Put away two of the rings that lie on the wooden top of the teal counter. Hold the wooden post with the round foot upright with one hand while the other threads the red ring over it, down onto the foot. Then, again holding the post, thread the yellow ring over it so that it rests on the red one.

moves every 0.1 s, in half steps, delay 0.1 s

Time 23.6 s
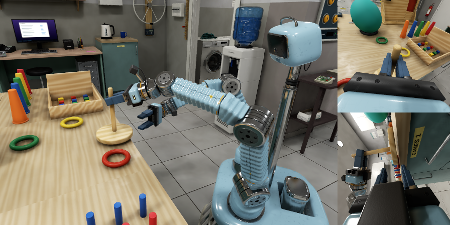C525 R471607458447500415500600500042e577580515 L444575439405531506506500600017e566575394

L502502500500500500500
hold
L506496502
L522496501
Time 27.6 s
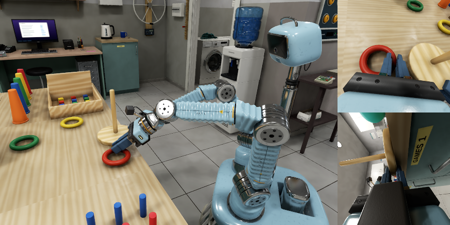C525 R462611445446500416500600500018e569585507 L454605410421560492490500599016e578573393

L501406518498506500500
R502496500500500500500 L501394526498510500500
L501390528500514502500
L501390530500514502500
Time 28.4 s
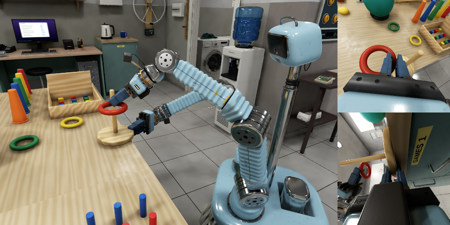C525 R462611445446500416500600500018e569585507 L453566422420560505506500600016e564575395

L486434583500512500500
R502496502 L481466597500508502500
L481488597500506502500
L484496579
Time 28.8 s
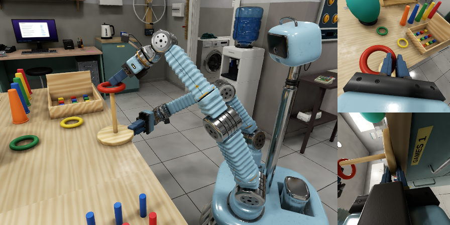C525 R462611445446500416500600500018e569585507 L449556441421561511514500599016e543580412

L491498554
R502496500 L499496526500502502500
L502496510
hold
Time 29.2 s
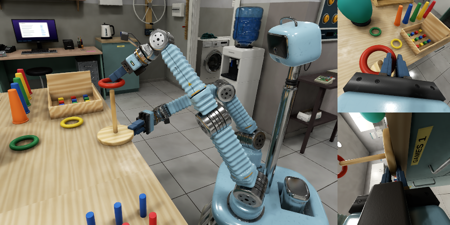C525 R462611445446500416500600500018e569585507 L448556448421560512515500599016e540582419

hold
hold
L500516502e502498464
L500540502
L502564500
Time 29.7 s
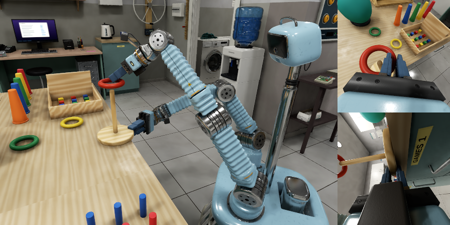C525 R462611445446500416500600500018e569585507 L447559449421560512515500599016e542581412

L506584502
L506596502
L506602500
L504600500
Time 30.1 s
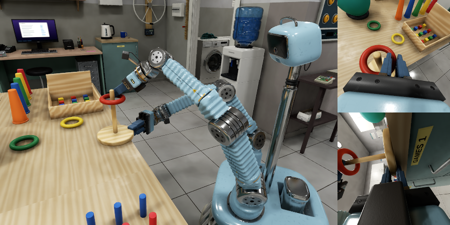C525 R462611445446500416500600500018e569585507 L447574449421560512515500599016e550578401

L504598500
L504592502
L504582500
L504558500
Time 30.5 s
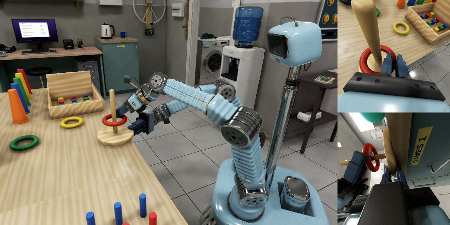C525 R462611445446500416500600500018e569585507 L447595449421560512515500599016e558577396

L504536500500500500510
L502516502500500500507
hold
hold
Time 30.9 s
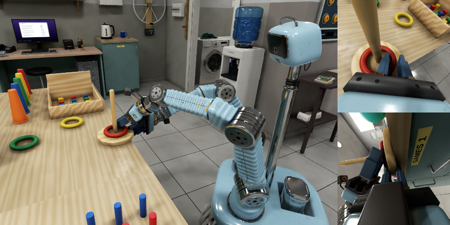C525 R462611445446500416500600500018e569585507 L448605448421560513515500599026e559576395

L504494500
L510486498
L520478497
L532466498
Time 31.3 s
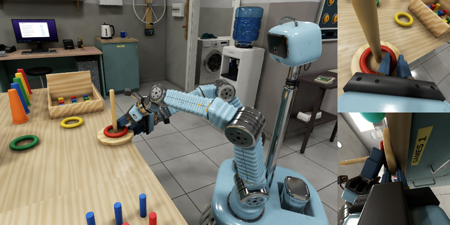C525 R462611445446500416500600500018e569585507 L449604448421560513515500599023e561576395

L536458498
L523452511500496502500
L501458524500492504515
L472472539500490504500
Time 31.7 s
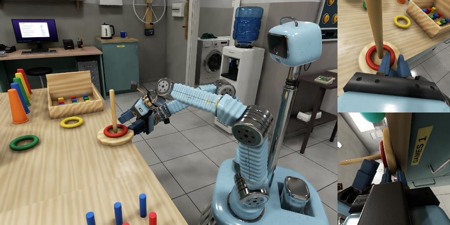C525 R462611445446500416500600500018e569585507 L454597448420559512514500599023e564575395

L452486544500488506500
R502496502 L442496545500486506500
R502496502500500500518 L440496543500488508500
L434496537500488508500
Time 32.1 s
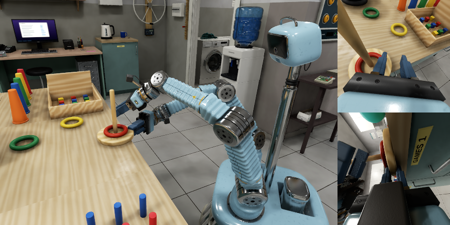C525 R462611445446500416500600500018e569585507 L445594457418557505506500600038e550579400

L433498527500488508500
L429502515500486508500e434538547
L428502506502486508500
L424504494500488508500
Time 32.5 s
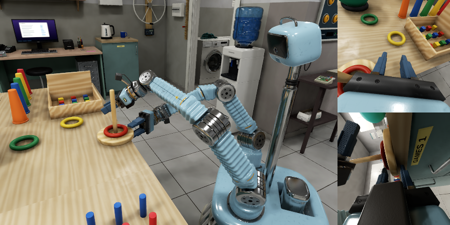C525 R462611446446500416500600500036e569585507 L431594462415553497497500600038e536585411

R506496502 L426504488500488508500
R515494519 L429504480500488508500
R524498539500500500506e515488515 L433504481500490508500
R525518559 L439502481498490508500
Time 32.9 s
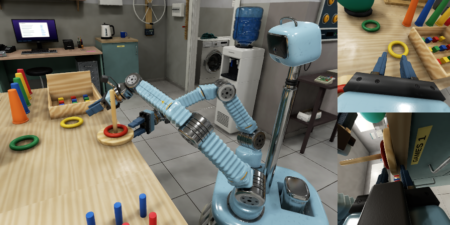C525 R463611447446500416500600500036e570584508 L415596460414550489488500599038e525594420

R523540567 L447502483498492506500
R513546561 L461502488500494504500
R508534538 L476498491500496504500
R505518516 L490496494
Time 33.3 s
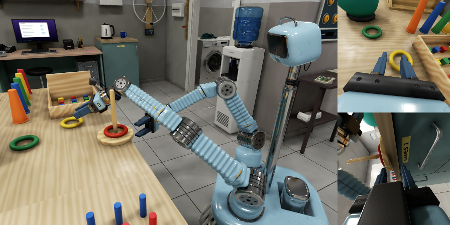C525 R467617459446500416500600500042e571583514 L403598457413547484482500598038e518603430

R502504506
hold
R502496500
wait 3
L494510498
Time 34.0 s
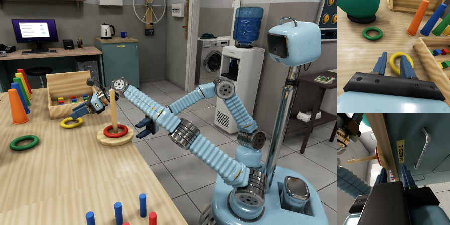C525 R467620462446500416500600500042e571583514 L401597456413546483481500598038e517604432

L482526497
L472542495
L470546493
L478538493
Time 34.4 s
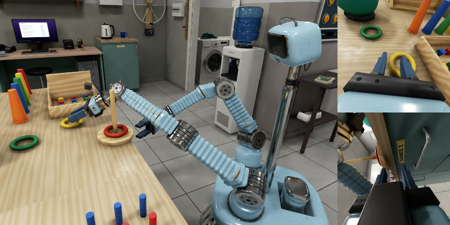C525 R467620462446500416500600500042e571583514 L397604455413546483481500598038e514608432

L488526497
L496512498
hold
hold
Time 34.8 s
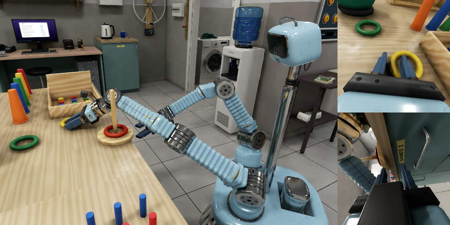C525 R467620462446500416500600500042e571583514 L394610454413546483481500598038e513610431

L504496502500500500471
hold
hold
hold
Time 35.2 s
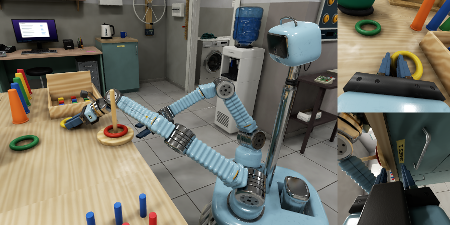C525 R467620462446500416500600500042e571583514 L394609454413545483481500598016e513610432

L502498500
L502482500
L506464500500500500494e497534566
L526442499500498502504e508506542
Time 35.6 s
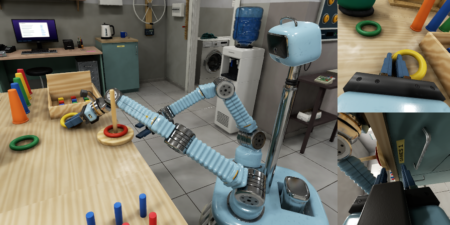C525 R467620462446500416500600500042e570583514 L394608454413546483481500598015e513611434

L548426498500496502500e522468501
L568416497500494500500e534436460
L580422500500494500500e541426448
L584426500500494500500e544434456
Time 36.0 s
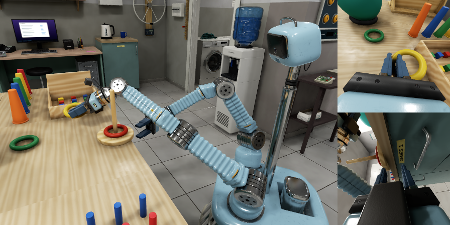C525 R467620462446500416500600500042e571583514 L404592454413545481478500598015e520601432

L584430500500494500500
L584426502500494500500
L584426500500494500500
L584426500500494498500
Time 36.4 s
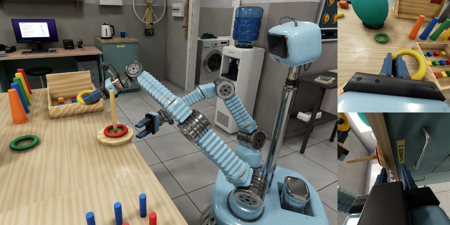C525 R467620462446500416500600500042e571583514 L421578454414545477474500597015e529591428

L584426498500494498500
R500488492 L582428492500492500500
R497478478 L581432484500492500500
R494464460 L574440462500492500500
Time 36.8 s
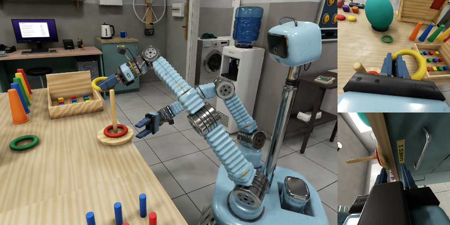C525 R467619460446500416500600500042e571583514 L438563453415545473470500595015e537584428

R492456450 L563450435500492500500
R488462449 L540472416500494500500
R486472455 L523490409500496500500
R486486465e487510473 L510500420
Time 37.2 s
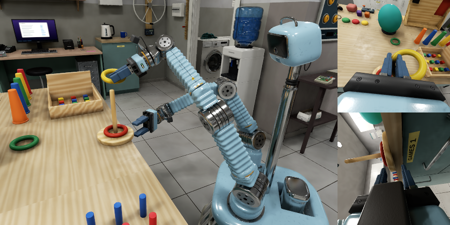C525 R465612450446500416500600500042e570583510 L449555439416545469465500594015e546579415

R487492473 L509498444500498500500
R493496486 L505498472
hold
R502496502
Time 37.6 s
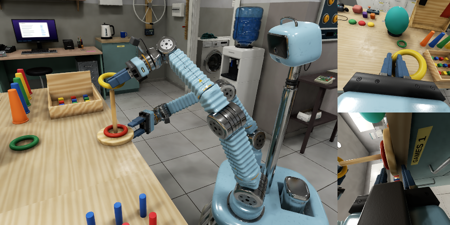C525 R462611446446500416500600500042e569585506 L450556429417545468464500593015e549578409

R504496502500500500467
hold
hold
R502496500
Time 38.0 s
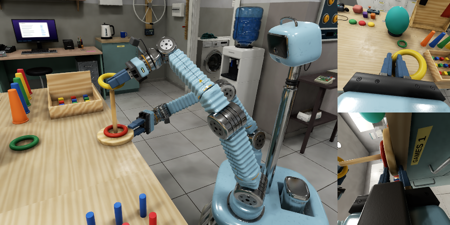C525 R462611446446500416500600500019e569585506 L450556429417545468464500593015e549578409

hold
hold
L502498500494502498500
L500502500486506493500
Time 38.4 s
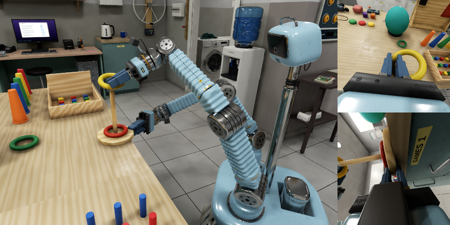C525 R462611446446500416500600500018e569585506 L450556429417545468464500593015e549578409

L498506500478512491500
L498512500475516489500
L498530500476514491500
L500552502480510493500
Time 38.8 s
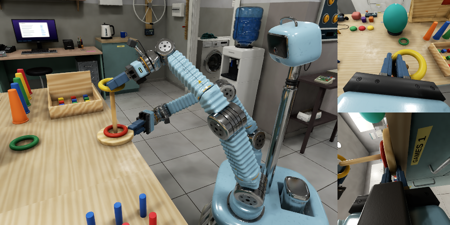C525 R462611446446500416500600500018e569585506 L449560429417546468474519595015e550577407

L500576502
L502594502
R502496502 L504602500500502498500
L506602500
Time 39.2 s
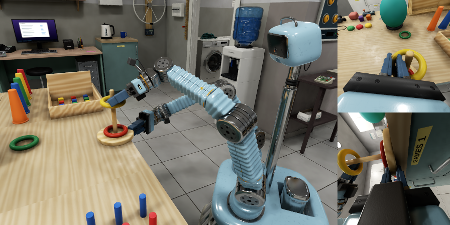C525 R462611445446500416500600500018e569585506 L448576429417545467476525594015e555576402

L504596502
L502586502
L502562502
L504540502500500500510
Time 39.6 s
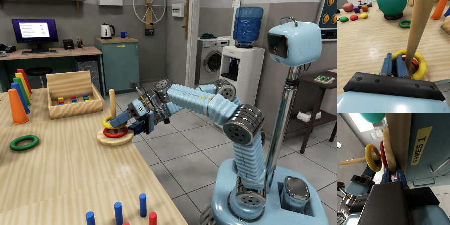C525 R462611446446500416500600500018e569585506 L448597429417546468477525594015e560575398

L504516500500500500509
hold
hold
L504494502
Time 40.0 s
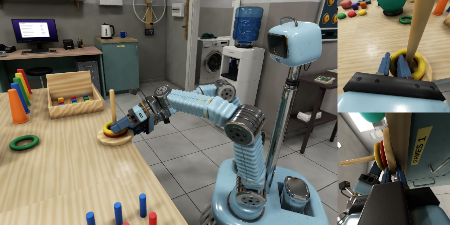C525 R462611446446500416500600500018e569585506 L449600429417546468477525594024e560575398

L516484507
L531472514
L549456522502500502500
L557444529504498506522
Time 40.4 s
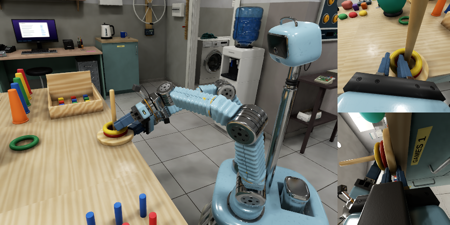C525 R462611446446500416500600500018e569585506 L454595431417546468477524594024e563575397

L544434534509498514500
L522434537517498521500
L506440534521498523500
L501446530519498523500
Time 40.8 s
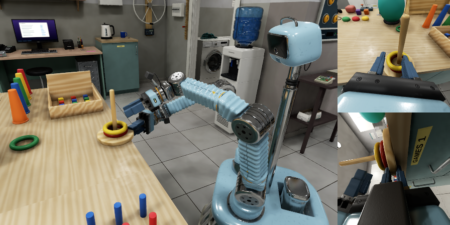C525 R462611446446500416500600500018e569585506 L460584437413539471474513596046e566574397

L499458524515498519500
L501470518509500512500
L502482510506500508500
hold
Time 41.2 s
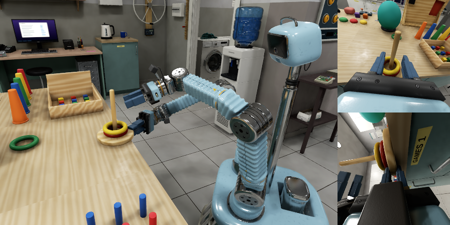C525 R462611446446500416500600500018e569585506 L459577442409532474472501596046e565574398

hold
hold
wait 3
R502496500500500502518
hold
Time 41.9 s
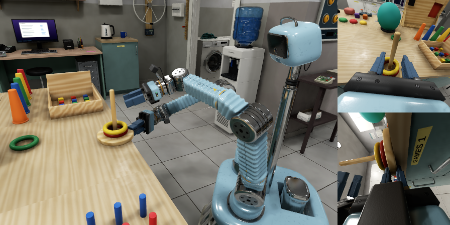C525 R462611446446500416500600500018e569585506 L459576442409531474472500596046e565574398

R502496500500500500500
hold
R507496510 L494498498
R517494523 L478498493
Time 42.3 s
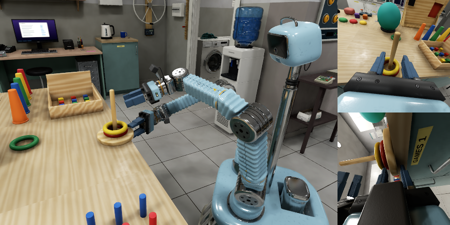C525 R462611446446500416500600500036e569585507 L459577442409531474472500596046e565574398

R526494541 L459498488
R535494556 L445496485
R535494558 L445498485e460512506
R530492544 L457496488
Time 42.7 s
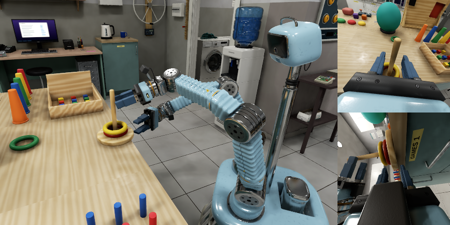C525 R468610455446500416500600500036e573582511 L450577439409531473472500596046e560575400

R519494525 L473496489
R509494510 L490496498
R504498502
hold
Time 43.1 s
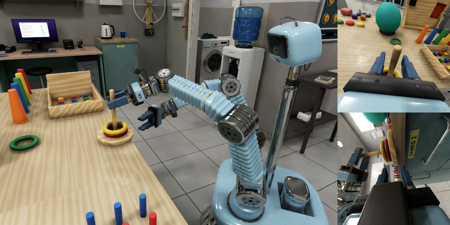C525 R471610459446500416500600500036e577580515 L444577437409531474472500596046e556576400

L504496500500500500463
hold
hold
hold
hold
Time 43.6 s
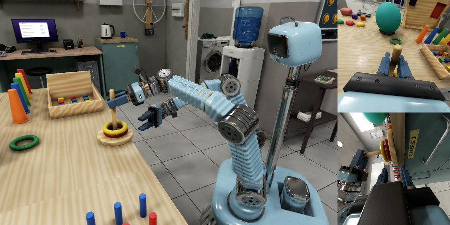C525 R471610459446500416500600500036e577580515 L445577437409531474472500596017e556576400

hold
L494490498
L484480495
L466476490
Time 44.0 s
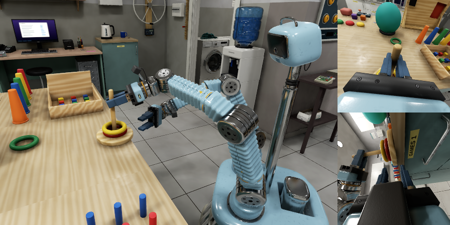C525 R471610459446500416500600500036e577580515 L443576437409532473472500596017e554577401

L447480483
L431490477
L425494472
L429496476
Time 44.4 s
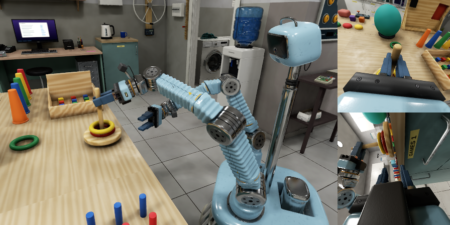C525 R471610459446500416500600500036e577580515 L431574433409532473472500596017e548579403

L439496479
L457502486
L480508493
L498510500500500502529
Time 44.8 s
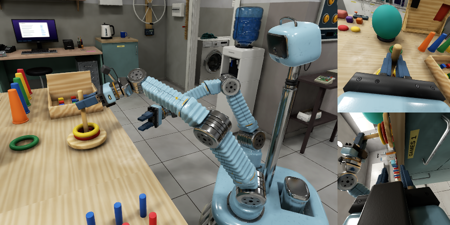C525 R471610459446500416500600500036e577580515 L418576429409531474472500596017e538584406

hold
L504498502
hold
hold
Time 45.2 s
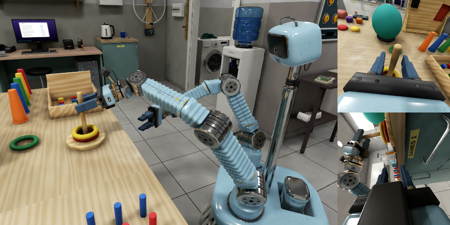C525 R471610459446500416500600500036e577580515 L419577429409531473472500596046e538584406

hold
L512496505
L528494509
L547490514
L567488519
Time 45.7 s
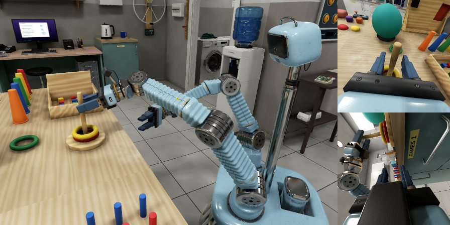C525 R471610459446500416500600500036e577580515 L421577429409531474472500596046e540583405

L579488522
L581488522
L569490519
L551492517
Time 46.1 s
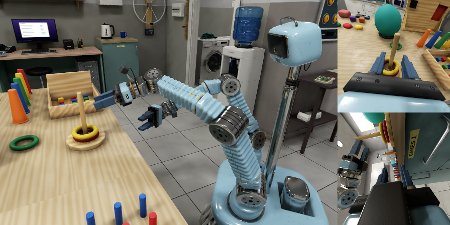C525 R471610459446500416500600500036e577580515 L438575434408530474472500596046e553577401

L530494509
L514494505
hold
hold
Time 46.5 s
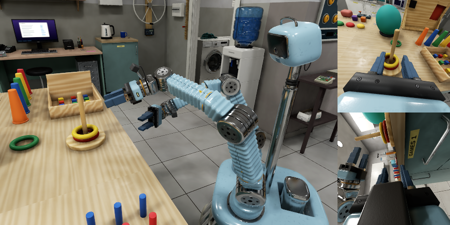C525 R471610459446500416500600500036e577580515 L443574436409531474472500596046e555576401

hold
hold
hold
hold
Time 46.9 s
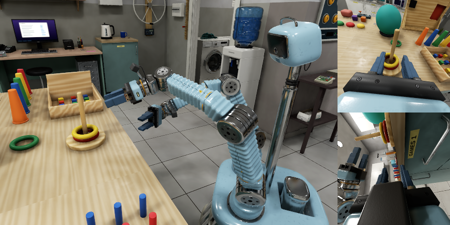C525 R471610459446500416500600500036e577580515 L443574436409531473472500596046e555576401

hold
hold
hold
hold
